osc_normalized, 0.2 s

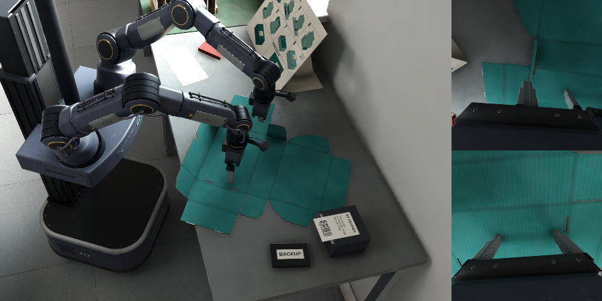R 567 -50 765, 1 0 -100, -1 -100 0, 110. L 609 122 836, 0 16 -99, -1 -99 -16, 0. Base. Camera 747 -1005 2037, -14 62 -78, 96 27 4

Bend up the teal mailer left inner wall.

[0.000, 0.000, 0.000, 0.000, 0.000, 0.000, -1.00, -0.155, 0.220, 0.009, 0.110, -0.001, -0.001, 0.99, 0.000, 0.000, 0.000]
